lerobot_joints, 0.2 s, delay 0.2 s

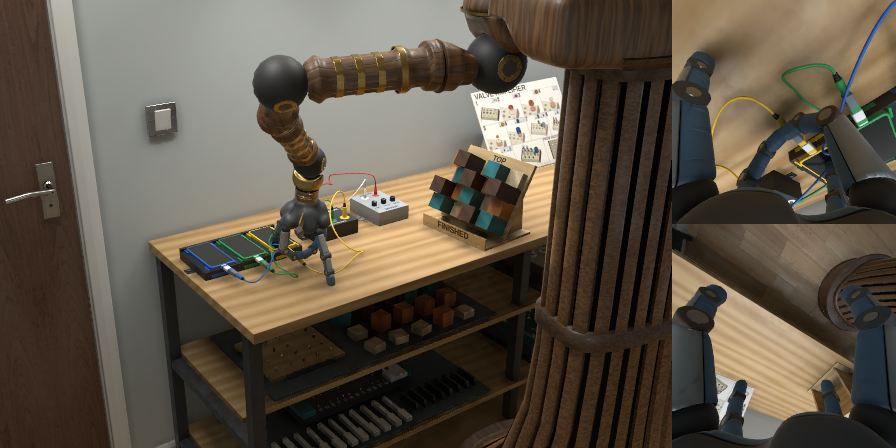R joints 100 82 -89 134 85 -96 -57, 411 -496 283, 0 0 -100, 0 100 0, 195, tips 0 -110 179, 109 0 179, 0 109 179, -109 0 179. L joints 86 92 -132 116 61 -47 -31, 464 541 29, 14 5 -99, -29 96 0, 0, tips 0 5 158, 123 0 174, 0 -8 161, -121 0 175. Torso joints 410. Base. Camera -1331 1165 938, 85 -34 -39, -38 -93 -1
{"right_j1.pos": 100.3, "right_j2.pos": 82.2, "right_j3.pos": -89.2, "right_j4.pos": 133.5, "right_j5.pos": 84.8, "right_j6.pos": -96.0, "right_j7.pos": -57.1, "right_grip.pos": 100, "right_thumb_x.pos": 0.0, "right_thumb_y.pos": -109.6, "right_thumb_z.pos": 178.9, "right_index_x.pos": 109.5, "right_index_y.pos": 0.0, "right_index_z.pos": 179.0, "right_middle_x.pos": 0.0, "right_middle_y.pos": 109.4, "right_middle_z.pos": 179.0, "right_ring_x.pos": -109.4, "right_ring_y.pos": 0.0, "right_ring_z.pos": 179.0, "left_j1.pos": 85.9, "left_j2.pos": 91.7, "left_j3.pos": -132.0, "left_j4.pos": 116.0, "left_j5.pos": 60.7, "left_j6.pos": -47.4, "left_j7.pos": -30.8, "left_grip.pos": 0, "left_thumb_x.pos": 0.0, "left_thumb_y.pos": 4.9, "left_thumb_z.pos": 158.4, "left_index_x.pos": 122.6, "left_index_y.pos": -0.2, "left_index_z.pos": 174.0, "left_middle_x.pos": -0.1, "left_middle_y.pos": -7.9, "left_middle_z.pos": 161.3, "left_ring_x.pos": -121.2, "left_ring_y.pos": -0.3, "left_ring_z.pos": 174.6, "t1.pos": 410.0, "forward.pos": 0.0, "left.pos": 0.0, "turn_left.pos": 0.0}

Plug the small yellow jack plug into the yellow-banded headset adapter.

{"right_j1.pos": 100.3, "right_j2.pos": 82.2, "right_j3.pos": -89.2, "right_j4.pos": 133.5, "right_j5.pos": 84.8, "right_j6.pos": -96.0, "right_j7.pos": -57.1, "right_grip.pos": 100, "right_thumb_x.pos": 0.0, "right_thumb_y.pos": -109.6, "right_thumb_z.pos": 178.9, "right_index_x.pos": 109.4, "right_index_y.pos": 0.0, "right_index_z.pos": 179.0, "right_middle_x.pos": 0.0, "right_middle_y.pos": 109.4, "right_middle_z.pos": 179.0, "right_ring_x.pos": -109.4, "right_ring_y.pos": 0.0, "right_ring_z.pos": 179.0, "left_j1.pos": 85.8, "left_j2.pos": 91.6, "left_j3.pos": -132.1, "left_j4.pos": 115.8, "left_j5.pos": 60.9, "left_j6.pos": -47.4, "left_j7.pos": -30.9, "left_grip.pos": 12, "left_thumb_x.pos": 0.0, "left_thumb_y.pos": 21.9, "left_thumb_z.pos": 162.4, "left_index_x.pos": 146.9, "left_index_y.pos": -0.2, "left_index_z.pos": 156.9, "left_middle_x.pos": -0.1, "left_middle_y.pos": -21.9, "left_middle_z.pos": 162.3, "left_ring_x.pos": -151.7, "left_ring_y.pos": -0.3, "left_ring_z.pos": 151.8, "t1.pos": 410.0, "forward.pos": 0.1, "left.pos": 0.0, "turn_left.pos": 0.0}
